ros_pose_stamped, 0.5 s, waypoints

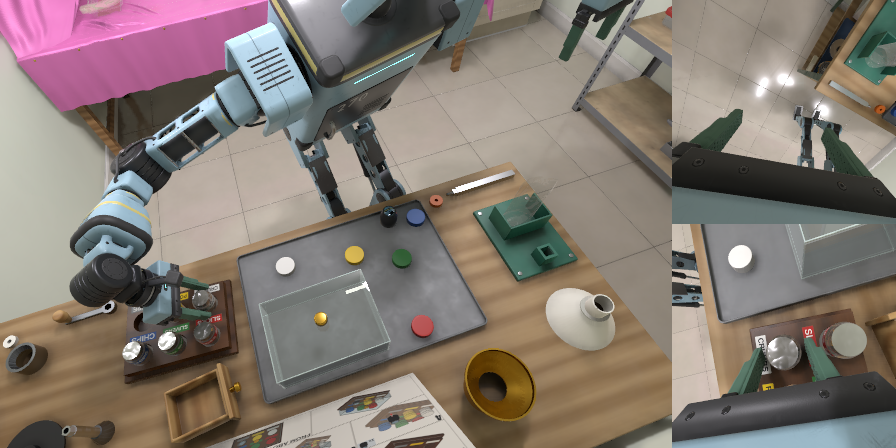R 326 -595 55, 15 45 -88, 95 -31 0, 56. L 395 366 281, 0 0 -100, 0 -100 0, 110. Base. Camera 733 -456 769, -47 24 -85, 55 83 -8
right_pose: {position: {x: 0.3263, y: -0.5945, z: 0.0551}, orientation: {x: -0.784, y: -0.571, z: -0.198, w: 0.142}}
right_gripper: {position: 0.0556}
left_pose: {position: {x: 0.3950, y: 0.3662, z: 0.2814}, orientation: {x: 1.000, y: 0.000, z: 0.000, w: 0.000}}
left_gripper: {position: 0.1100}
base: {forward: 0.0000, left: 0.0000, turn_left: 0.000}

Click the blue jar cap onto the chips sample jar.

right_pose: {position: {x: 0.3354, y: -0.5451, z: 0.1099}, orientation: {x: -0.782, y: -0.573, z: -0.198, w: 0.142}}
left_pose: {position: {x: 0.3949, y: 0.3662, z: 0.2814}, orientation: {x: 1.000, y: 0.000, z: 0.000, w: 0.000}}
